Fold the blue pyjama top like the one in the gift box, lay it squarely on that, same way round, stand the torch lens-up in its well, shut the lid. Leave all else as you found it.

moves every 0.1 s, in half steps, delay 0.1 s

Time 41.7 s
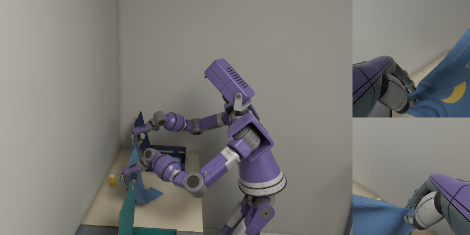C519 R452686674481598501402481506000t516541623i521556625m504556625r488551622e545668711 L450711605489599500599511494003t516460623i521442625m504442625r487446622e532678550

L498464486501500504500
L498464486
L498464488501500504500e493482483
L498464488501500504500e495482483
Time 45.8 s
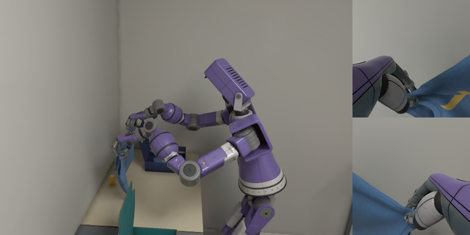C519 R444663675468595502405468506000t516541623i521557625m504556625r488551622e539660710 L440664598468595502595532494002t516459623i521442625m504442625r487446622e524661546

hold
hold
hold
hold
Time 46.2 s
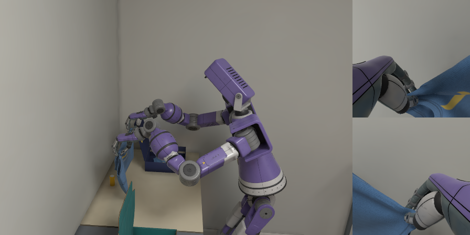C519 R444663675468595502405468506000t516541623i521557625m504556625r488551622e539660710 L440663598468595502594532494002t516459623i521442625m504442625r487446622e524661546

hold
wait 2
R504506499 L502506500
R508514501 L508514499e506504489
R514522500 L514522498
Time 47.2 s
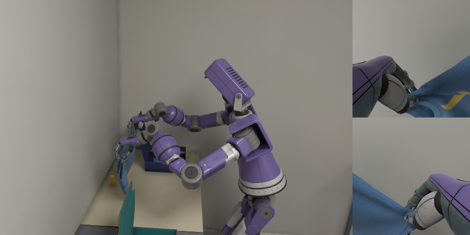C519 R448669675468595502406468506000t516541623i521557625m504556625r488551622e544665712 L444669598468595502594532494002t516459623i521442625m504442625r487446622e527665543

R524528498e523514517 L524528498
R526528500 L528528500
R530530499500500502500 L530528499500500502500
R532532499 L532532497
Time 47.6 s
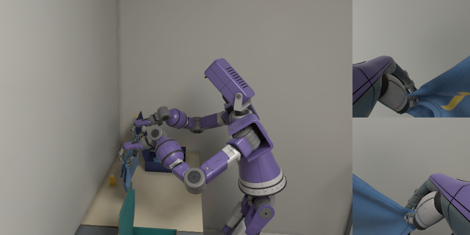C519 R454675675467595502406467506000t516541623i521557625m504556625r488551622e548668715 L449675597467595502594533494002t516459623i521442625m504442625r487446622e531669540

R534532499 L534532497
R536532498 L536532498
R538534496498500502500 L538534498500500502500
R538532498 L538532498
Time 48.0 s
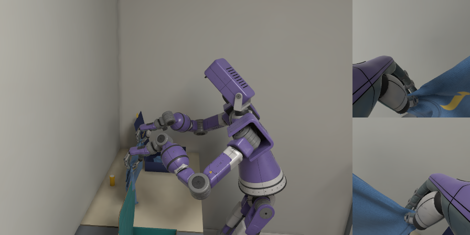C519 R461682674467594502406466506000t516541623i521557625m504556625r488551622e555673718 L456682597467594502594534495002t516459623i521442625m504442625r487446622e537673536

R538530498500498502500 L538532498500500502500
R536530498 L536530496
R536530498500500502500 L536530498500500502500e525510480
R534528499 L534528499
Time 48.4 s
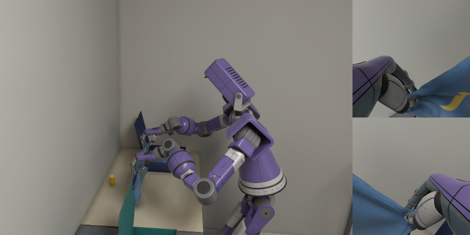C519 R469688674465594502407465505000t516541623i521557625m504556625r488551622e562677721 L464688596465594502593535495002t516459623i521442625m504442625r487446622e543676532

R532526499 L532526497
R530522497500500502500 L528524498500500502500
R526520498 L526520498
R522518499 L522516499
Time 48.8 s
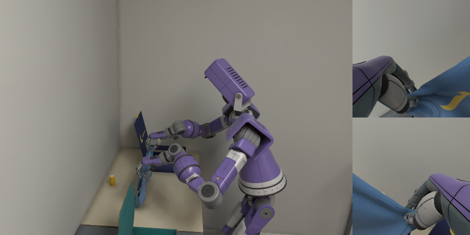C519 R475693673463593502407463506000t516541623i521557625m504556625r488551622e568679723 L470694596463593503593537495002t516459623i521442625m504442625r487446622e548678529

R518514499e514500510 L518514499
R510506500 L510508500
L504504499
hold
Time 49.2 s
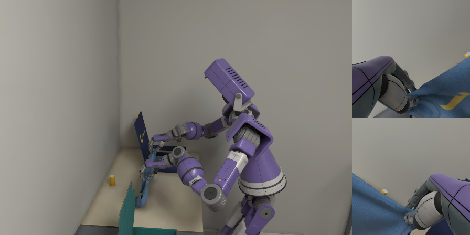C519 R478696673463593502407463506000t516541623i521557625m504556625r488551622e570680724 L474696596463593503593537495002t516459623i521442625m504442625r487446622e549679529

hold
hold
hold
hold
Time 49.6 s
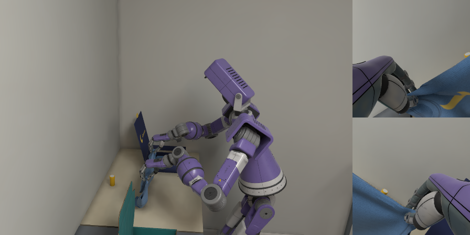C519 R478696673463593502407463506000t516541623i521557625m504556625r488551622e570679724 L474696596463593502593537495002t516459623i521442625m504442625r487446622e549679529

hold
hold
hold
hold
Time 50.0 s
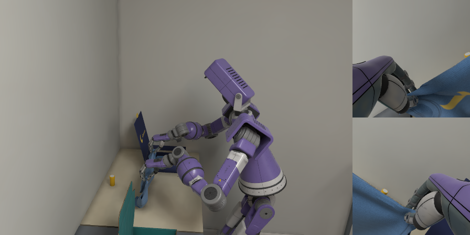C519 R478696673463593502407463506000t516541623i521557625m504556625r488551622e570679724 L474696596463593502593537495002t516459623i521442625m504442625r487446622e549679529

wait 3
R506506499 L506506499
R512512498 L512512500
R518518499 L518516499
R522520499 L522520499
R524524500 L526524498
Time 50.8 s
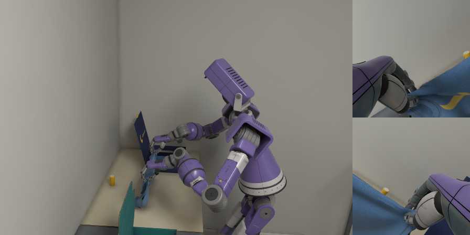C519 R481698673463593502407463506000t516541623i521557625m504556625r488551622e573681725 L476698596463593502593537495002t516459622i521442625m504442625r487446622e552680527

R526526500 L526526498
R530530499 L530528499
R532530497 L532530499
R534532497 L534532497
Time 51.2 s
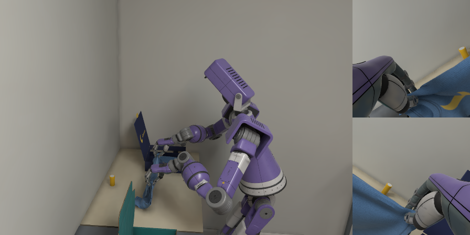C519 R486703673463593502407463506000t516541623i521557625m504556625r488551622e577682725 L481703596463593503593537495002t516459622i521442625m504442625r487446622e556682526

R534532499 L534532497
R534534499 L534534499e524502488
R534532499 L534534499
R534532499 L532532499
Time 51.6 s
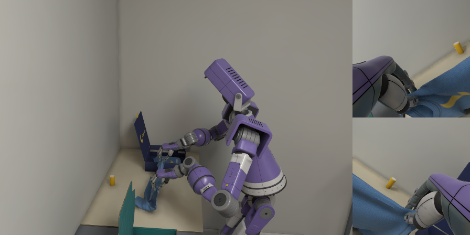C519 R494711672463593502407463506000t516541623i521557625m504556625r488551622e586684726 L489711595463593503593537495002t516459622i521442625m504442625r487446622e563683523

R534532499 L534532497
R532530499 L532528497
R530528497e525498506 L530528497
R528526498 L526526500
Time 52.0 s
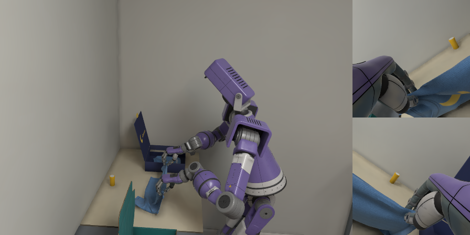C519 R501717672463593502407463506000t516541623i521557625m504556625r488551622e592684727 L496717595463593503593537495002t516459622i521442625m504442625r487446622e568685522

R526524498 L526526498
R528528500 L528526498
R528526500 L530526497
R530526499 L530526499
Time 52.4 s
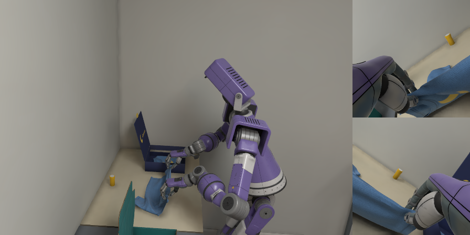C519 R506722672463593502407463506000t516541623i521557625m504556625r488551622e597685727 L502722594463593503593537495002t516459622i521442625m504442625r487446622e573685521

R530526497 L530528499
R530528497 L530526499
R530528497 L530526497
R530526499 L530526497e516500496
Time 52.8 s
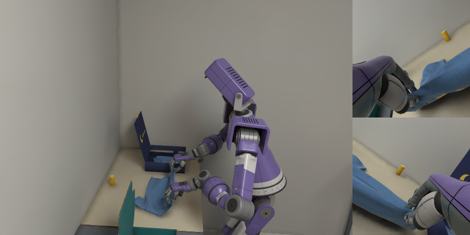C519 R512728671463593502407463506000t516541623i521557625m504556625r488551622e602685727 L508728594463593502593537495002t516459622i521442625m504442625r487446622e578686521

R528526500 L528526498
R526524500 L526526498
R526524498 L526524498
R526522498e516498502 L526522498
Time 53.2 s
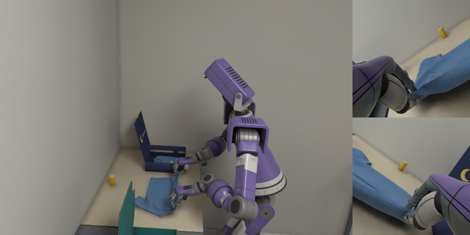C519 R518733671463593502407463506000t516541623i521557625m504556625r488551622e606685727 L513733594463593503593537495002t516459622i521442625m504442625r487446622e580686520

R526522498e514498500 L524522498
R522520501e514498500 L522520499
R520520499e516498498 L520518499
R518516499e514500498 L520516499
